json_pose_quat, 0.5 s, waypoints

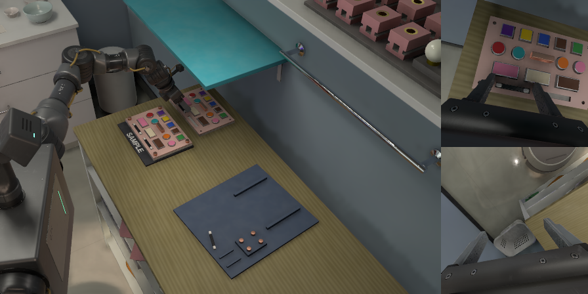R 417 -451 257, 0 0 -100, 0 100 0, 110. L 494 750 38, 44 19 -88, 39 -92 0, 74. Base. Camera 421 -803 1289, 10 71 -69, 99 -14 0
{"right": {"position": [0.417, -0.451, 0.257], "rotation": [0.000, 0.000, -1.000, 0.000], "gripper": 0.110}, "left": {"position": [0.494, 0.750, 0.038], "rotation": [0.051, -0.950, -0.192, -0.241], "gripper": 0.074}, "base": [0.000, 0.000, 0.000]}

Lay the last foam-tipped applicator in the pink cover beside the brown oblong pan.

{"left": {"position": [0.503, 0.571, 0.058], "rotation": [0.037, -0.957, -0.154, -0.245], "gripper": 0.079}}
